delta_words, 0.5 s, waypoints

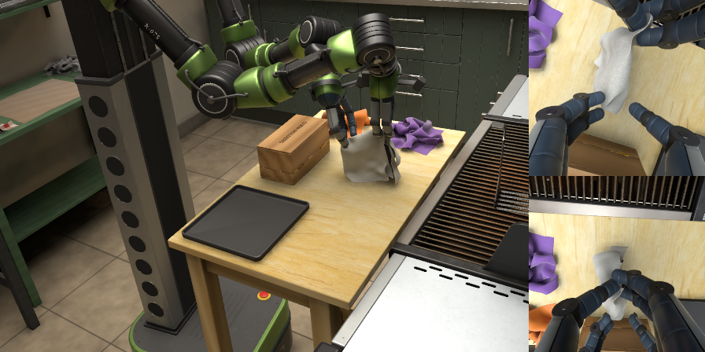R 202 556 1088, 2 100 0, -42 0 -91, 0, tips 0 -4 143, 12 2 146, -12 7 145. L 120 582 1128, 27 95 -14, -31 -5 -95, 30, tips 0 24 145, 12 -23 146, -12 -23 146. Base. Camera 687, -6 51 86, 99 11 0

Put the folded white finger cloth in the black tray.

R right 0 open 1t500527481i500476485m500477487 L right 7 down 16 near 2 cw 4 tipright 5 open 1t500500500i500500500m500500500 B500500500
